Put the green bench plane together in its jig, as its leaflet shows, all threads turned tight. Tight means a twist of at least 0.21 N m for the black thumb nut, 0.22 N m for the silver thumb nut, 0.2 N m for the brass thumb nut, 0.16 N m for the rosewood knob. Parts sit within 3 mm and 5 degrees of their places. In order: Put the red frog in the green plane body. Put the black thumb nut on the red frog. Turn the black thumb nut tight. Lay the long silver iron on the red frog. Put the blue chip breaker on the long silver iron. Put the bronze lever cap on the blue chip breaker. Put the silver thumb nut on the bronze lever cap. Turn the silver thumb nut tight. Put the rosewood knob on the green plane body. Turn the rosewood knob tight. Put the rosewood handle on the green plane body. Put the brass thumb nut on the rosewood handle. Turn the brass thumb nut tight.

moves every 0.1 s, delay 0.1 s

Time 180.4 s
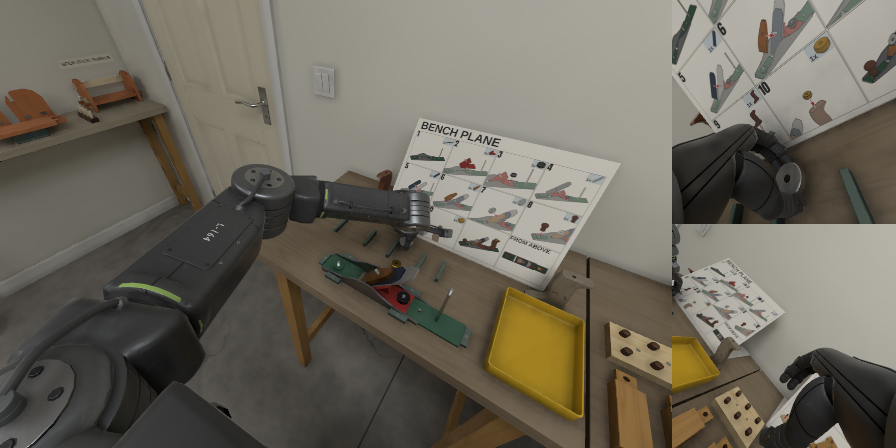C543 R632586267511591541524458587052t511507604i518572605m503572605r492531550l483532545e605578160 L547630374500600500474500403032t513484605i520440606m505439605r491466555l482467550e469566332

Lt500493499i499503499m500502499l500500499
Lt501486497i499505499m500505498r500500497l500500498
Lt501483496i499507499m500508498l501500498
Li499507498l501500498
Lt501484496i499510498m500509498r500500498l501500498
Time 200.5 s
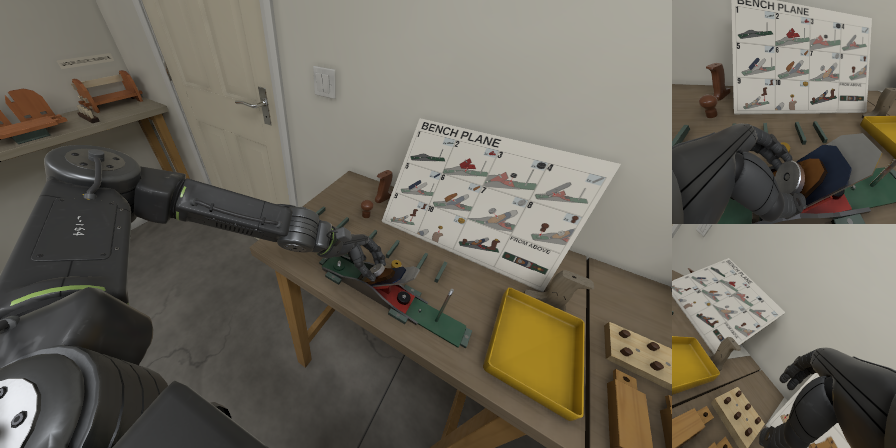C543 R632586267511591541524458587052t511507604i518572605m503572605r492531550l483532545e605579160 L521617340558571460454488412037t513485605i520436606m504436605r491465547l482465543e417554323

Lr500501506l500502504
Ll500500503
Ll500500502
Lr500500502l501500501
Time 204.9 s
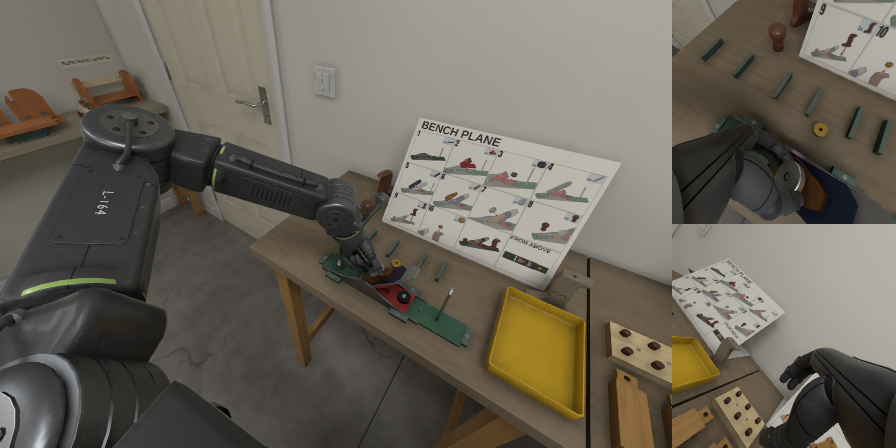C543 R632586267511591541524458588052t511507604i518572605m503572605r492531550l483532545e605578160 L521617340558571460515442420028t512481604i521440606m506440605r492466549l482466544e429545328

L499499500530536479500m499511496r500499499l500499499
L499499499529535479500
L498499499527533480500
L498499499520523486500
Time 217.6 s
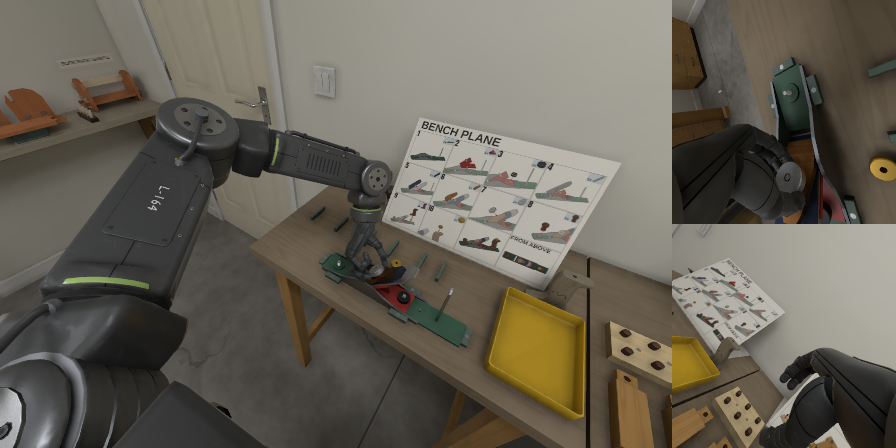C543 R632586267511591541524458587052t511507604i518572605m503572605r492531550l483532545e605578160 L521617340558571460579440509029t513482604i520440605m505440605r492466554l482467549e451541332

L499499499529535480500t501482496i499511498m500509497l501499498
L499499499529536480500t502480494i498512497r500500498e469500496
L499499499529536479500t502478493i498513496m500510496r500500498l500500498
L499499499529536479500t502477493i498514496m500511496r500500498l500500498
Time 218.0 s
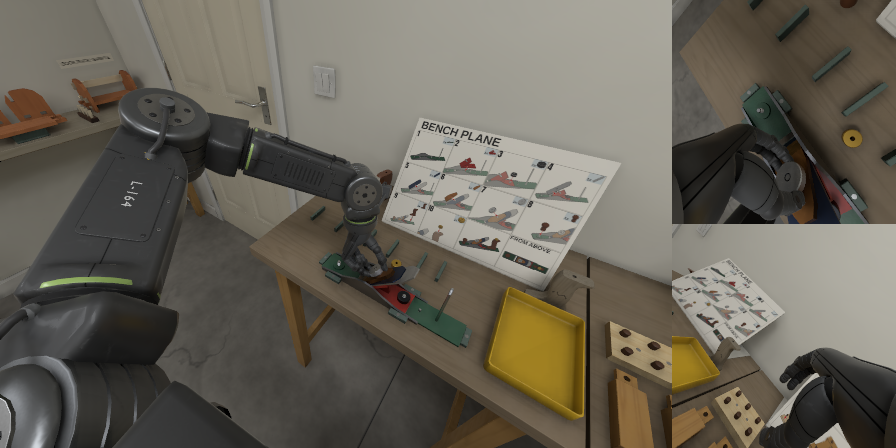C543 R632586267511591541524458587052t511507604i518572605m503572605r492531550l483532545e605578160 L521617340558571460557430457028t513481604i520441605m505441605r492466551l483466546e441540330

L499499499529535479500t501477493r500500498e462516494
L499499499529535479500r500500498l500500498
L498499499529535479500
L498499499529536479500
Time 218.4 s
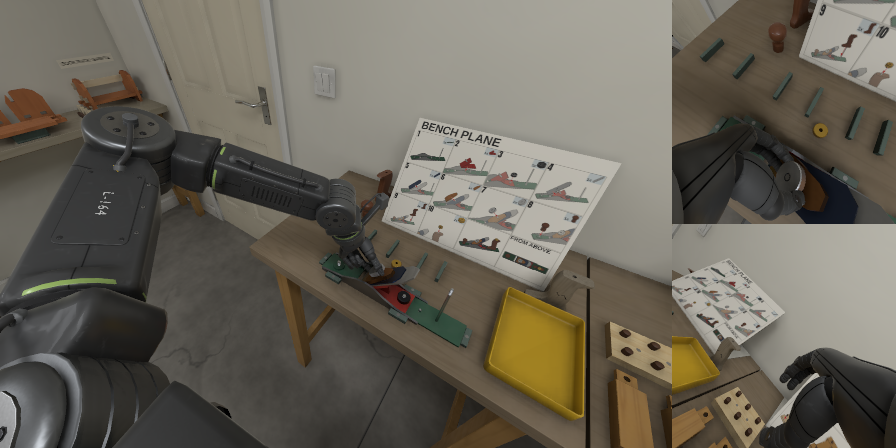C543 R632586267511591541524458588052t511507604i518572605m503572605r492531550l483532545e605578160 L521617340558571460515442420028t513481604i521441605m505441605r492466549l482466544e429545328

L498499499529536479500r500499499l500499499
L498499499529535479500
L498499499528533480500
L498499499520524486500
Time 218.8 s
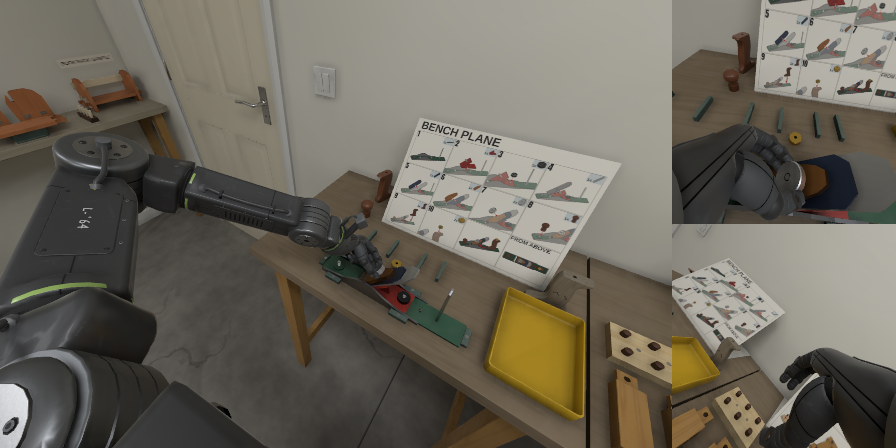C543 R632586267511591541524458588052t511507604i518572605m503572605r492531550l483532545e605578160 L521617339558571460468474409028t513481604i520441605m505441605r492466548l482465543e419552324

L498499499511513492500r499499499
hold
hold
L499499499500500500500
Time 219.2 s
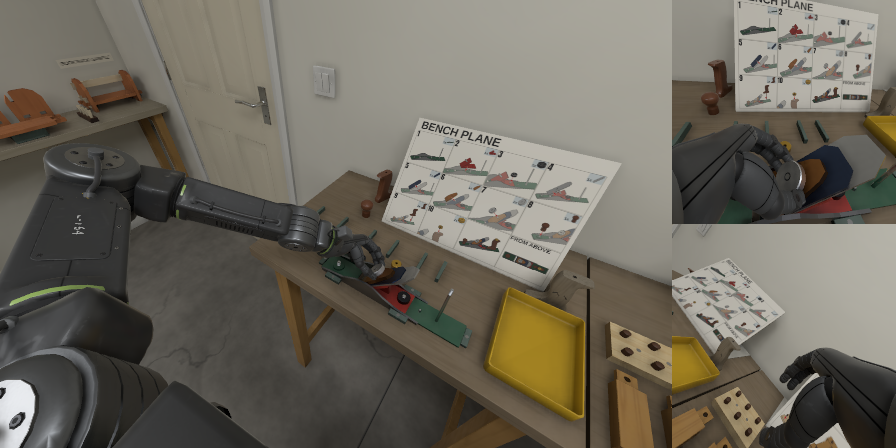C543 R632586267511591541524458588052t511507604i518572605m503572605r492531550l483532545e605578160 L521617339558571460456485411028t514481604i520440605m504440605r491465547l482465543e417553323

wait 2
Lt499478493r500499500
hold
Lt499480494i498513497m500510497
Lt499491498i499506499m500505499
Lt501500500i500499500m501500500r500501500
Lt500501500m500499500
Lt500502500i500499500m500499500
Lt500502500i500499500m500499500
Lt500504500i500497500m500497499
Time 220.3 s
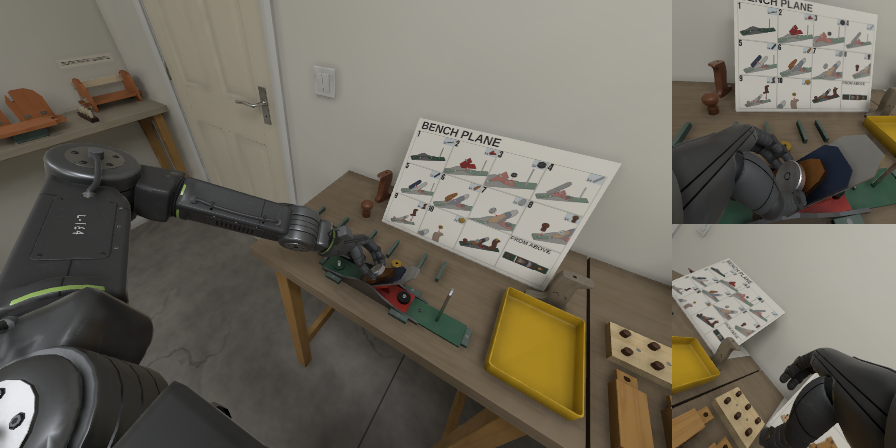C543 R632586267511591541524458587052t511507604i518572605m503572605r492531550l483532545e605578160 L521617340558571460456485411034t514483604i521437606m504437606r491465547l482465543e417553323

Lt499504500i500496499m501495499r500501503l500500502
Li499497499l500501503
Li499499500m501499500r500501506l500500504
Ll500501504
Ll500500502
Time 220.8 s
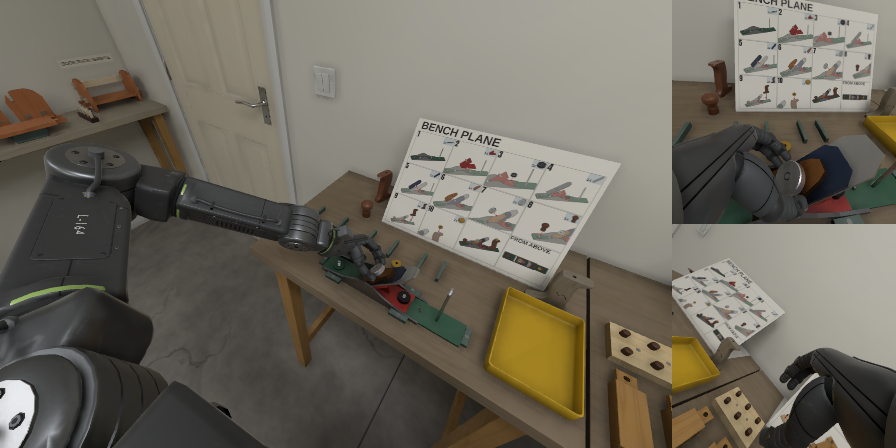C543 R632586267511591541524458587052t511507604i518572605m503572605r492531550l483532545e605578160 L521617340558571460456485411040t513487604i520434605m505434605r492466553l482466547e417553323

Lr500500502l500500501
Ll500500501
hold
Ll501501502
hold
L499499499499498501500i500501500m500501500
L499499499493492505500
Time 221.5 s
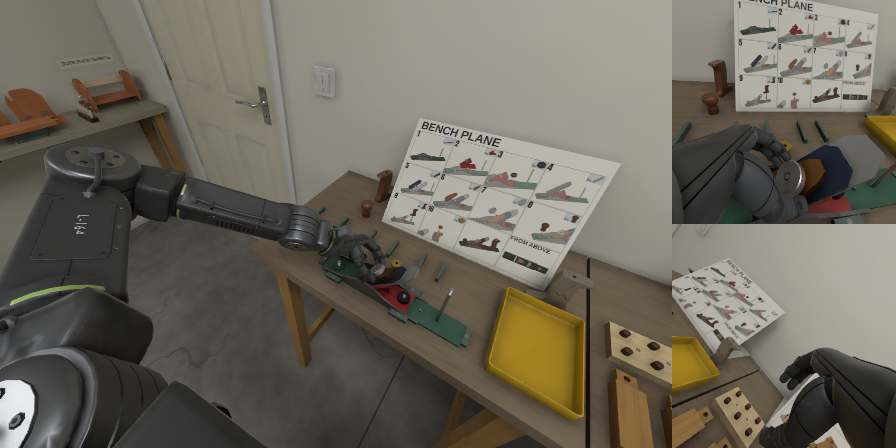C543 R632586267511591541524458588052t511507604i518572605m503572605r492531550l483532545e605578160 L521617340558571460457485411040t513487604i520434606m505434605r492467555l482467550e417553323

L499499500486484509500
L499499500478473515500
L499499500472465520500e527483511
L500499499468460524500
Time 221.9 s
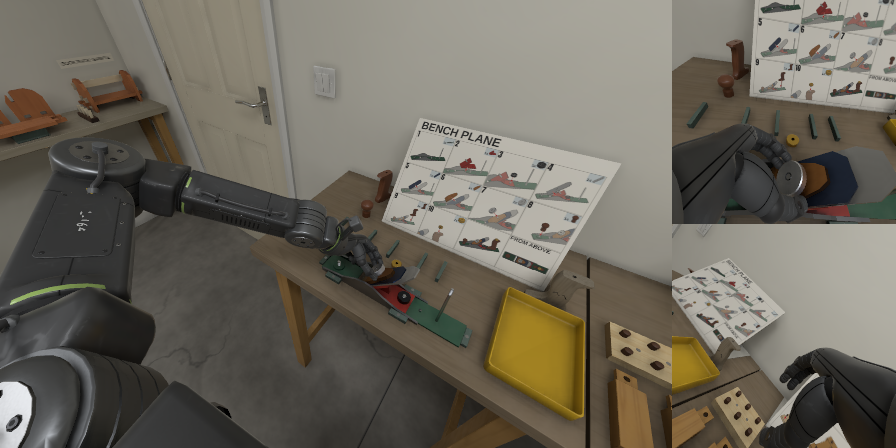C543 R632586267511591541524458587052t511507604i518572605m503572605r492531550l483532545e605578160 L521617340558570459484461409039t513487604i520435606m505435605r492467555l482467550e422551325

L500499499469462523500
L500499498479474516500
hold
L499499499497496503500
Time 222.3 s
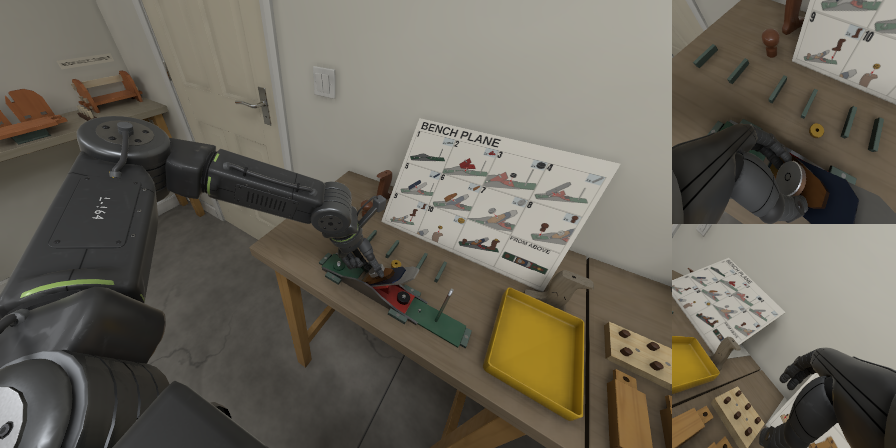C543 R632586267511591541524458588052t511507604i518572605m503572605r492531550l483532545e605578160 L521617340558571460523438425039t513487604i520435606m505435605r492467555l482467550e430546329

hold
hold
Lt500499500i500502500m500501500
L499499500501501499500t500495500i500506500m500505500
hold
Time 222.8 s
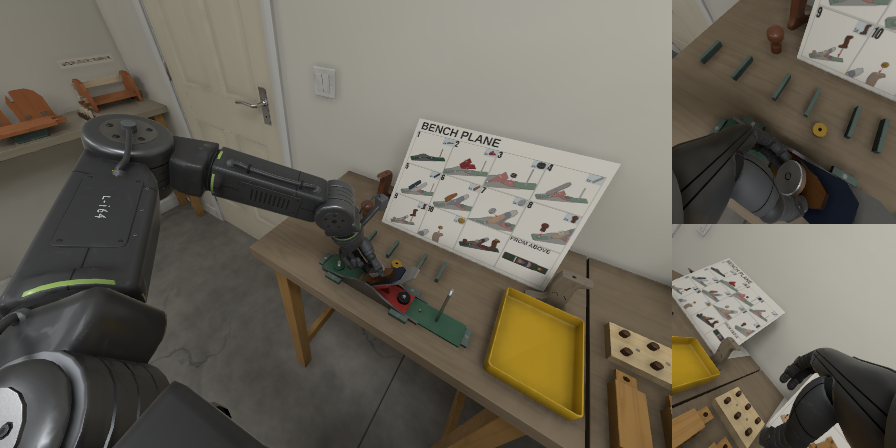C543 R632586267511591541524458587052t511507604i518572605m503572605r492531550l483532545e605578160 L521617340558571460524438426038t513486604i520436606m505436605r492467555l482467550e431546329

L499499500501501499500t500496500i500506500m500505500
L499500499501501499500t500501500i500502499m500501500
L499499499502502499500t500490498i499506498m500505498l500500499
L499499499506507496500t501479495i499511497m500509497r500500498l500500498
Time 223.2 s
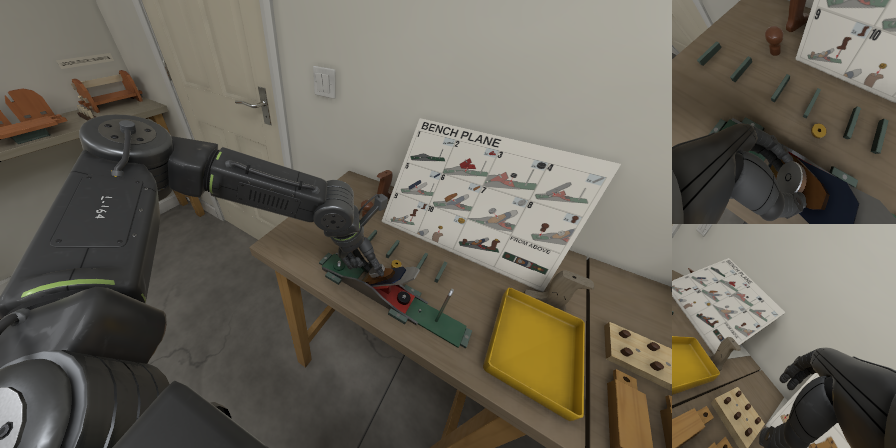C543 R632586267511591541524458588052t511507604i518572605m503572605r492531550l483532545e605578160 L521617340558571460523438425032t513484604i520439605m505439605r492467555l482467550e430546328

L499499499509512493500t502472491i499515496m499513495
L499499499512515491500r500500497l501500498
L499499499514516490500i498516496m500513496l501500498
L499499499514517490500t501474491r500500498
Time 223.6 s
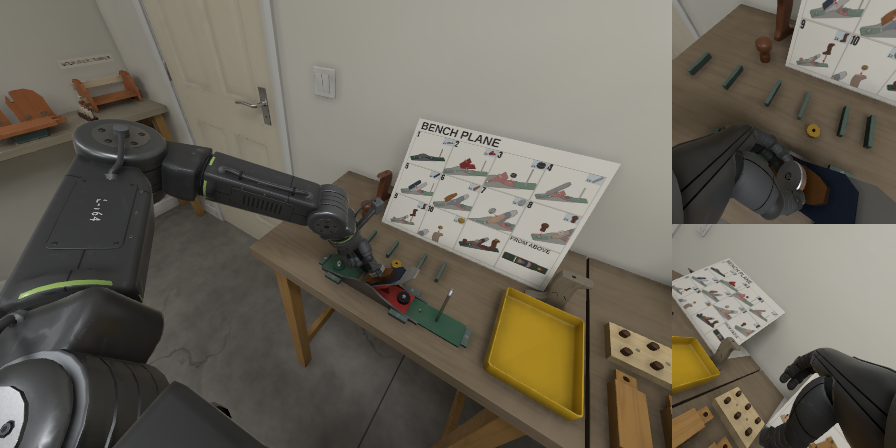C543 R632586267511591541524458587052t511507604i518572605m503572605r492531550l483532545e605578160 L521618340558571459508445417028t514481604i520440605m504441605r492467553l482467548e426548327

L499499500514517490500r500500498l500500498
L499499500514517490500e488505495
L500499499514517490500t499474491r500500498l500500498
L500499499511514492500
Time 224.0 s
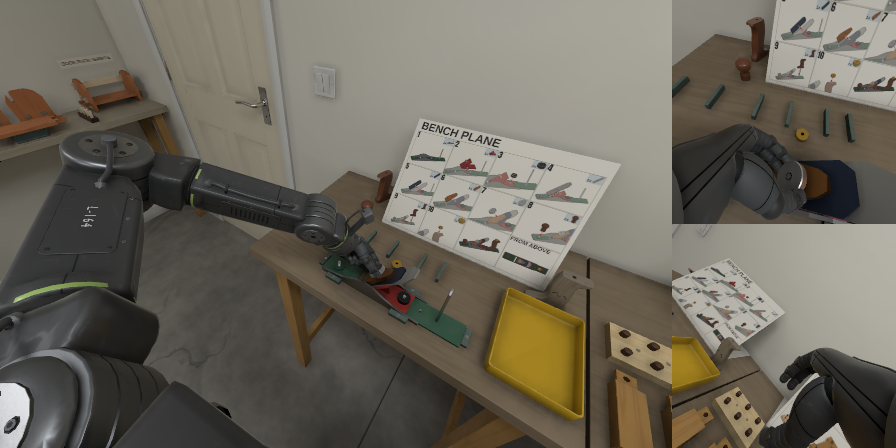C543 R632586267511591541524458587052t511507604i518572605m503572605r492531550l483532545e605578160 L521618340558571460486460409028t515481604i519440605m505441605r492467550l482467546e422551325

L500499499508510494500
L500498499506507495500t498474491r500499498l500499499
L500498499505506496500
L500498499505506496500
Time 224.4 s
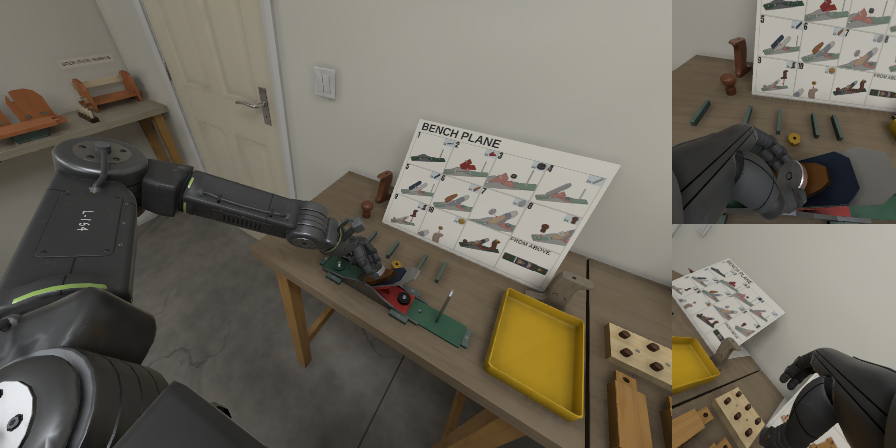C543 R632587267511591541524458588052t511507604i518572605m503572605r492531550l483532545e605579160 L521618340558571460473470409028t515481604i519439605m505442605r492466548l482466544e420552324

L500498499505506496500
L500498499505506496500
L500499499499499501500t497474491m500511496r500499499l500499499
hold
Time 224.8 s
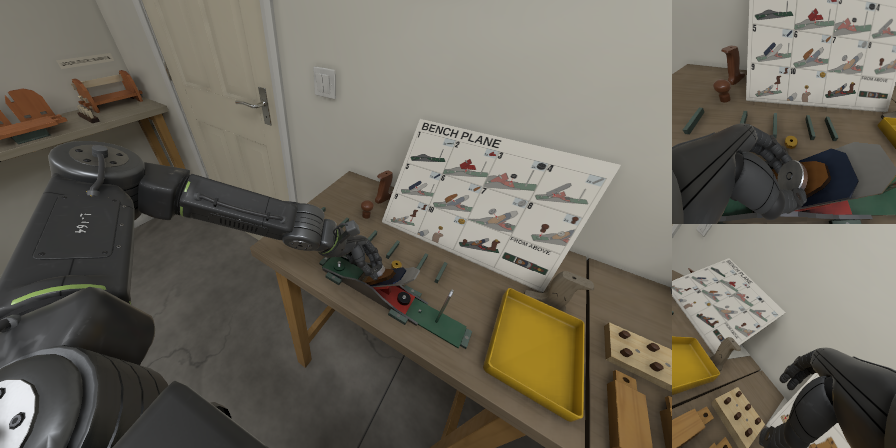C543 R632587267511591541524458588052t511507604i518572605m503572605r492531550l483532545e605579160 L521618340558571460466476409028t515481604i519439605m505442605r492466548l482466544e419553324

hold
hold
Lt497474491r499499500
Lt498485496i500510498m501506498r500499500
Lt500499500i500501500m500501500r501500500
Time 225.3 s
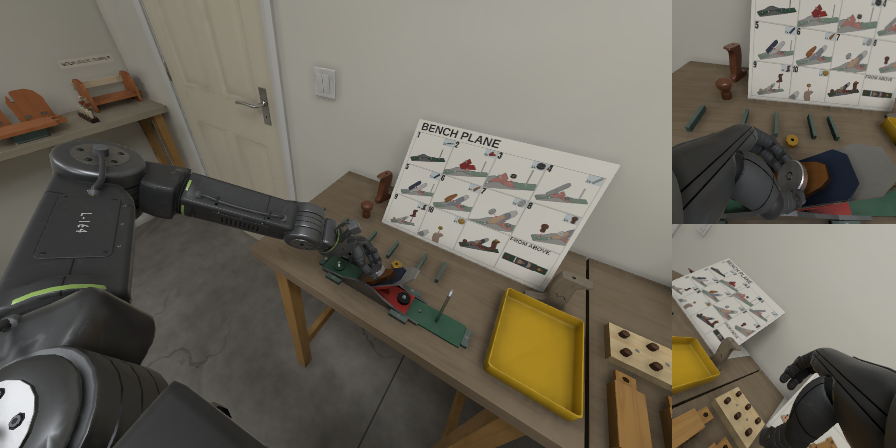C543 R632587267511591541524458588052t511507604i518572605m503572605r492531550l483532545e605579160 L521618340558571459470472409031t514483605i519438606m504441605r492465547l482465543e419553324

Lt500501500i500499500m500499500r500501500
Lt500501500i500498500m500499500
Lt500501500i500498500m500498500
Lt500502500i500498500m500498500
Lt499505500i500496500m500495500r500500502l500500501
Lt499504500i500497500m501494500r500501503l500502504
Li501499500m501497500r500501506l500501503
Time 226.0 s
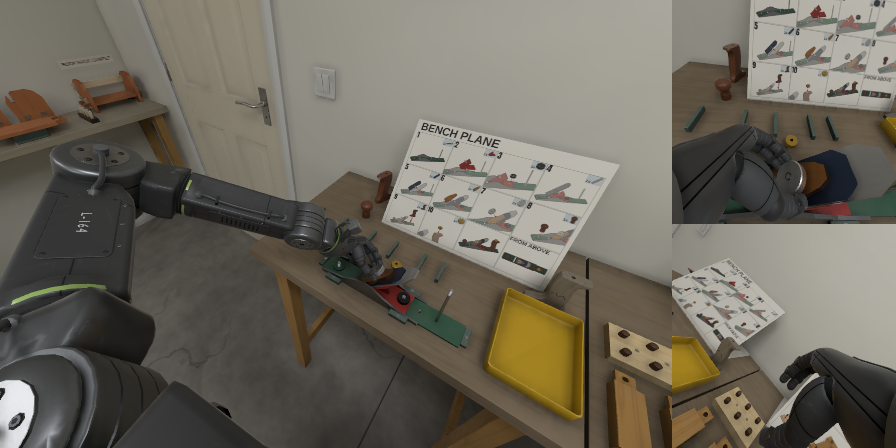C543 R632587267511591541524458587052t511507604i518572605m503572605r492531550l483532545e605579160 L521618340558571459470473409040t514487604i519434606m504435605r492466549l482466544e419553324

Lt499500500
Ll501501503
Lr500500502
hold
Lr500500501l500500502
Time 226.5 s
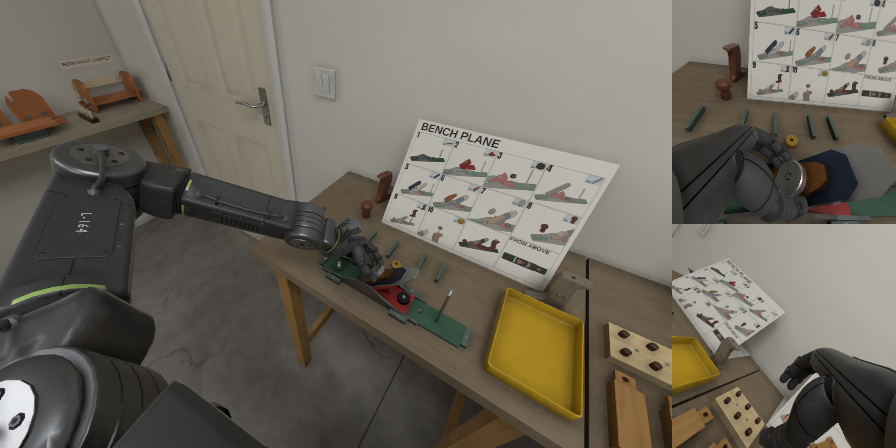C543 R632587267511591541524458588052t511507604i518572605m503572605r492531550l483532545e605579160 L521618340558571459470472409040t513487604i520434606m505434605r492467555l482467549e419553324

Lr500499501
hold
L499499499499499500500i500501500r500500501
L499499499495493503500
L499499499489487508500
L499499500483479512500
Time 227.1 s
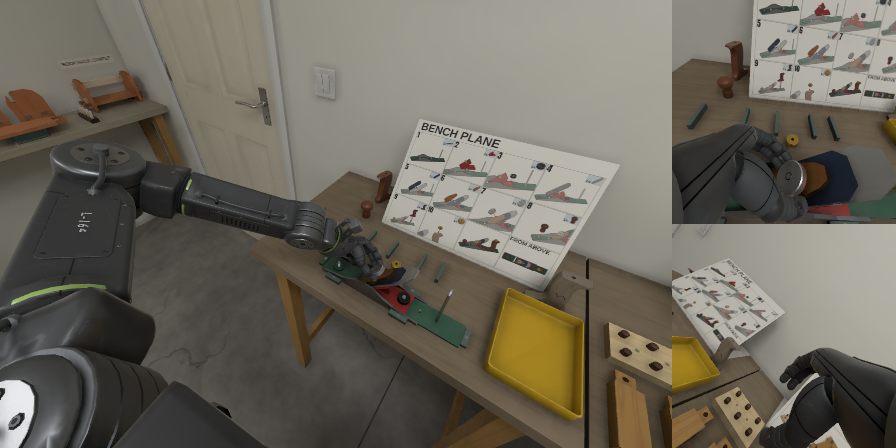C543 R632587267511591541524458587052t511507604i518572605m503572605r492531550l483532545e605579160 L521618340558571459476467409040t513487604i520435606m505434605r492466556l482467550e420552325

L500500500479474516500
L500499500476470518500e527484510
L500499499476470518500
L499499499482478513500
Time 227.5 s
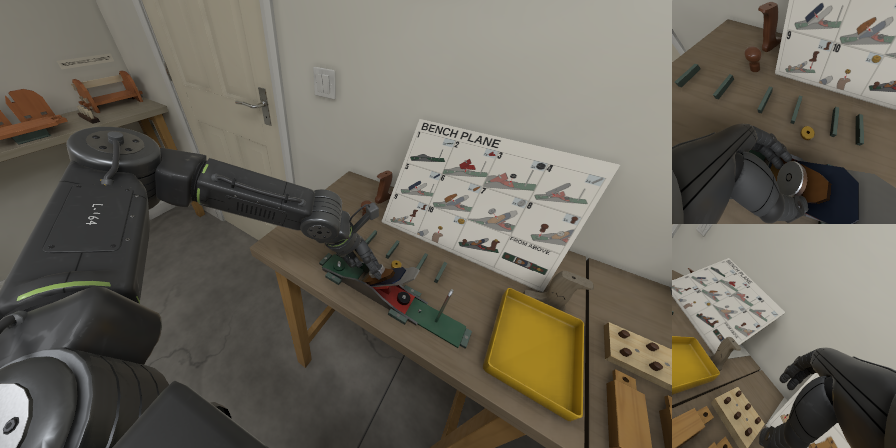C543 R632587267511591541524458588052t511507604i518572605m503572605r492531550l483532545e605579160 L521618340558571459513443419040t513487604i520435606m505434605r492466556l482467550e428548328

hold
L499499499497496503500
hold
hold
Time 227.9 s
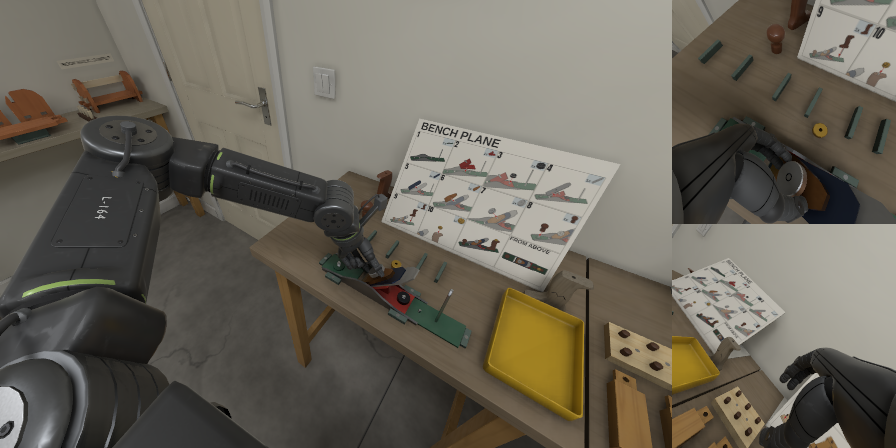C543 R632586267511591541524458587052t511507604i518572605m503572605r492531550l483532545e605579160 L521618340558571459525437426040t513487604i520435606m505434605r492466556l482467550e431546329

hold
Lt500495500i500506500m500505500
L499500499501501499500
Lt500495500i500506500m500505500
L499500499501501499500t500499500i500502500m500505500
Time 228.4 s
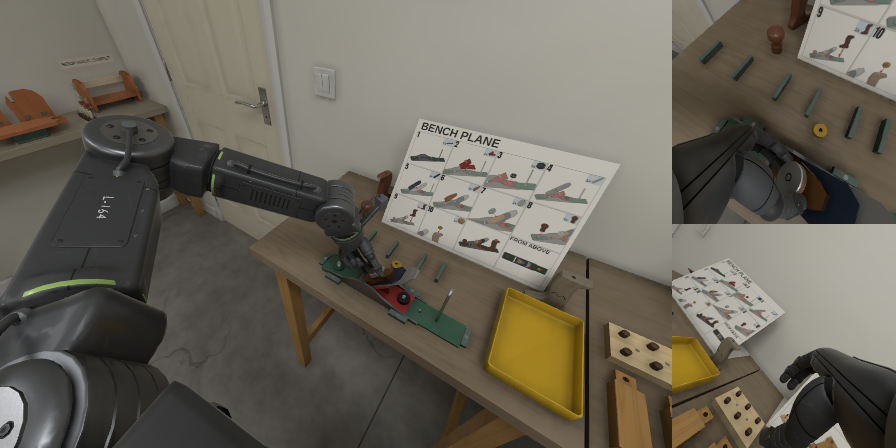C543 R632587267511591541524458587052t511507604i518572605m503572605r492531550l483532545e605579160 L521618340558571460524438426032t513484605i520439606m505439605r492466556l482467550e430546329

L499499499501501499500t500501500m500505500
L500499499502502498500t500495499i499505499m500502499
L500499499505507496500t501483496i499511497m500506497r500500498l500500498
L499499499509512493500t502477494i498513497m500510496l501500498
